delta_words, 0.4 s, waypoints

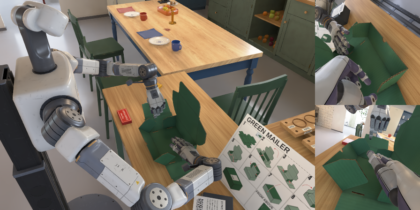R 72 890 762, -47 84 27, -17 -39 91, 30, tips 55 104 75, 27 144 97, 4 154 102, -18 145 98, -39 122 85. L -33 805 997, 1 99 15, -35 -14 92, 10, tips 15 -29 124, 15 -64 125, 6 -44 74, -10 -40 66, -21 -39 60. Base. Camera 1700, -1 60 80, 100 2 0

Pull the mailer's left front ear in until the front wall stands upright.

R left 1 down 5 near 1 tipnear 1 tipleft 2 close 1t500500500i500500500m500500501r500500499l498498502 L left 9 down 13 near 5 tipaway 0 close 1t500500500i500500500m500500500r500500499l500500500 B500500500
